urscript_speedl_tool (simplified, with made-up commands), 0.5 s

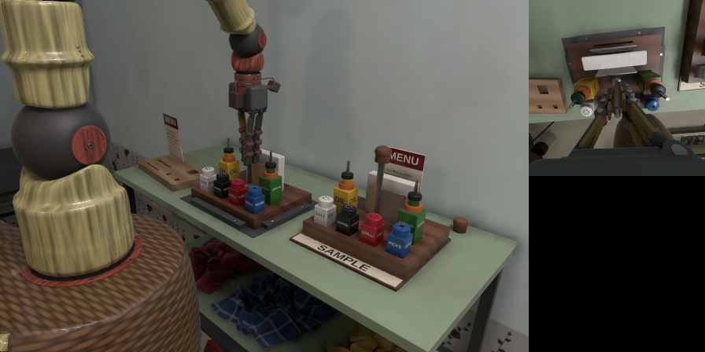R -38 330 966, 0 100 0, 66 0 -75, 12. Base. Camera 460, 0 37 93, 100 -1 0

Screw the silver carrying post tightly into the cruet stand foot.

speedl(in_tool([0.000, 0.000, -0.001, 0.00, 0.00, 0.01]), a=5)
rq_move(244)
set_base([0.000, 0.000, 0.000])
